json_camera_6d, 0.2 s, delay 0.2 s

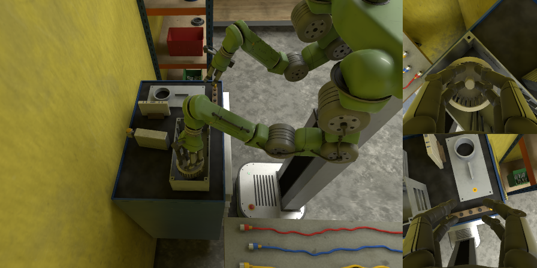R 43 -261 1066, -36 42 83, 25 -81 52, 47, tips 18 -31 146, 18 32 146, -18 31 146, -18 -32 146. L -55 112 909, -16 79 59, -69 -52 51, 14, tips 19 15 147, 18 -15 147, -18 -16 147, -18 16 147. Base. Camera 926, -3 -55 -83
{"right": {"position": [0.043, -0.261, 1.066], "rotation": [-0.897, -0.400, -0.188, 0.253, -0.814, 0.523], "gripper": 0.047, "thumb": [0.018, -0.031, 0.146], "index": [0.018, 0.032, 0.146], "middle": [-0.018, 0.031, 0.146], "ring": [-0.018, -0.032, 0.146]}, "left": {"position": [-0.055, 0.112, 0.909], "rotation": [-0.709, 0.323, -0.626, -0.686, -0.521, 0.508], "gripper": 0.014, "thumb": [0.019, 0.015, 0.147], "index": [0.018, -0.015, 0.147], "middle": [-0.018, -0.016, 0.147], "ring": [-0.018, 0.016, 0.147]}, "base": [0.000, 0.000, 0.000]}

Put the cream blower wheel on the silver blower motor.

{"right": {"position": [0.044, -0.261, 1.066], "rotation": [-0.897, -0.400, -0.188, 0.253, -0.814, 0.523], "gripper": 0.047, "thumb": [0.018, -0.031, 0.146], "index": [0.018, 0.032, 0.146], "middle": [-0.018, 0.031, 0.146], "ring": [-0.018, -0.031, 0.146]}, "left": {"position": [-0.051, 0.116, 0.909], "rotation": [-0.683, 0.345, -0.644, -0.692, -0.590, 0.417], "gripper": 0.014, "thumb": [0.019, 0.015, 0.147], "index": [0.018, -0.015, 0.147], "middle": [-0.018, -0.002, 0.141], "ring": [-0.018, 0.002, 0.141]}, "base": [0.000, 0.000, 0.000]}
